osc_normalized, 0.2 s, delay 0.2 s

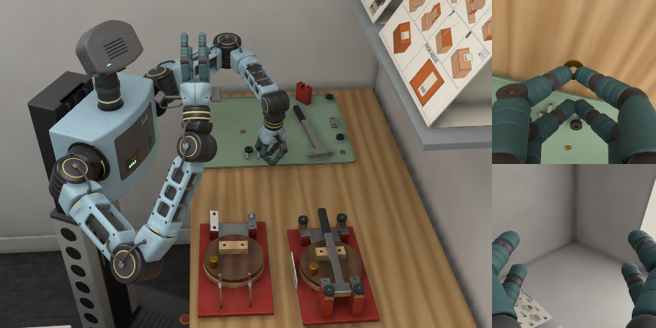R 351 -67 679, -25 60 75, 29 -70 66, 99, tips 19 -58 131, 19 58 131, -19 58 131, -19 -58 131. L 404 310 115, -7 8 -99, -75 -66 0, 2, tips 18 8 131, 19 -10 132, -19 -4 130, -19 7 130. Base. Camera 876 -1110 1282, -28 73 -63, 93 36 0

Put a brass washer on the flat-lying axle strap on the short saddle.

[0.001, -0.006, 0.000, 0.000, 0.000, 0.000, -0.78, 0.000, 0.000, 0.000, 0.000, 0.000, 0.000, 0.000, 0.000, 0.000, 0.000, 0.000, 0.000, 0.136, -0.159, 0.012, -0.003, -0.013, -0.102, 1.00, 0.000, 0.000, 0.000, 0.000, 0.000, 0.000, 0.000, 0.000, 0.000, 0.000, 0.000, 0.000, 0.000, 0.000, 0.000]
